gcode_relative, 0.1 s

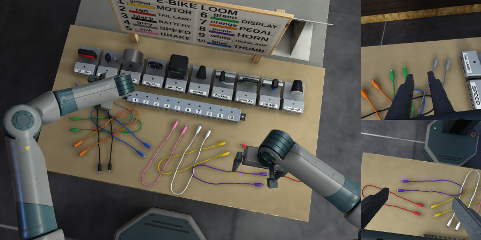R 480 -280 1113, -18 0 -98, 0 100 0, 128. L 655 371 965, -6 65 -76, 100 9 -1, 28. Base. Camera 340 -67 2308, 22 5 -98, 19 -98 -1

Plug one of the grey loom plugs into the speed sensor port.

T2 G91 G1 X11.4 Y7.5 Z-13.1 A2.0 B-0.3 C-5.8 S28.3
